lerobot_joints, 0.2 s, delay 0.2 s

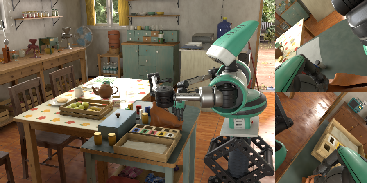R joints 71 63 -77 128 93 -57 -35, 342 -85 883, 1 -1 -100, -5 100 -1, 0, tips 16 37 125, 24 48 125, 7 49 126, -10 43 56, -22 42 51. L joints 94 18 -85 84 94 -58 -12, 502 -109 971, -1 0 -100, -24 97 0, 0, tips 15 -40 124, 24 -47 125, 6 -49 126, -10 -43 56, -22 -42 51. Torso joints 241. Base. Camera -79 1595 1594, 38 -88 -29, -92 -39 -2
{"right_j1.pos": 70.8, "right_j2.pos": 63.3, "right_j3.pos": -77.1, "right_j4.pos": 128.5, "right_j5.pos": 93.5, "right_j6.pos": -56.9, "right_j7.pos": -35.1, "right_grip.pos": 0, "right_thumb_x.pos": 15.5, "right_thumb_y.pos": 36.7, "right_thumb_z.pos": 124.6, "right_index_x.pos": 24.0, "right_index_y.pos": 47.9, "right_index_z.pos": 124.9, "right_middle_x.pos": 6.6, "right_middle_y.pos": 48.8, "right_middle_z.pos": 126.0, "right_ring_x.pos": -10.5, "right_ring_y.pos": 42.9, "right_ring_z.pos": 55.7, "right_little_x.pos": -22.1, "right_little_y.pos": 41.7, "right_little_z.pos": 50.8, "left_j1.pos": 94.1, "left_j2.pos": 18.0, "left_j3.pos": -84.6, "left_j4.pos": 84.1, "left_j5.pos": 94.4, "left_j6.pos": -58.0, "left_j7.pos": -12.2, "left_grip.pos": 0, "left_thumb_x.pos": 15.4, "left_thumb_y.pos": -39.8, "left_thumb_z.pos": 124.4, "left_index_x.pos": 23.8, "left_index_y.pos": -47.0, "left_index_z.pos": 124.6, "left_middle_x.pos": 6.3, "left_middle_y.pos": -48.7, "left_middle_z.pos": 126.1, "left_ring_x.pos": -10.3, "left_ring_y.pos": -43.0, "left_ring_z.pos": 56.0, "left_little_x.pos": -21.9, "left_little_y.pos": -41.7, "left_little_z.pos": 50.7, "t1.pos": 241.0, "forward.pos": 0.0, "left.pos": 0.0, "turn_left.pos": 0.0}

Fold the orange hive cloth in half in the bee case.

{"right_j1.pos": 67.4, "right_j2.pos": 67.9, "right_j3.pos": -77.6, "right_j4.pos": 127.3, "right_j5.pos": 95.1, "right_j6.pos": -54.7, "right_j7.pos": -42.5, "right_grip.pos": 0, "right_thumb_x.pos": 20.4, "right_thumb_y.pos": 74.4, "right_thumb_z.pos": 105.5, "right_index_x.pos": 17.6, "right_index_y.pos": 30.5, "right_index_z.pos": 116.4, "right_middle_x.pos": 3.7, "right_middle_y.pos": 30.2, "right_middle_z.pos": 114.2, "right_ring_x.pos": -10.7, "right_ring_y.pos": 43.2, "right_ring_z.pos": 55.5, "right_little_x.pos": -21.6, "right_little_y.pos": 41.6, "right_little_z.pos": 50.8, "left_j1.pos": 90.3, "left_j2.pos": 8.3, "left_j3.pos": -87.3, "left_j4.pos": 74.8, "left_j5.pos": 90.8, "left_j6.pos": -53.5, "left_j7.pos": -12.5, "left_grip.pos": 0, "left_thumb_x.pos": 20.4, "left_thumb_y.pos": -76.3, "left_thumb_z.pos": 104.7, "left_index_x.pos": 18.1, "left_index_y.pos": -30.8, "left_index_z.pos": 116.6, "left_middle_x.pos": 3.2, "left_middle_y.pos": -29.7, "left_middle_z.pos": 113.6, "left_ring_x.pos": -10.6, "left_ring_y.pos": -42.5, "left_ring_z.pos": 55.8, "left_little_x.pos": -21.5, "left_little_y.pos": -41.7, "left_little_z.pos": 50.6, "t1.pos": 240.8, "forward.pos": 0.0, "left.pos": -0.1, "turn_left.pos": 0.0}
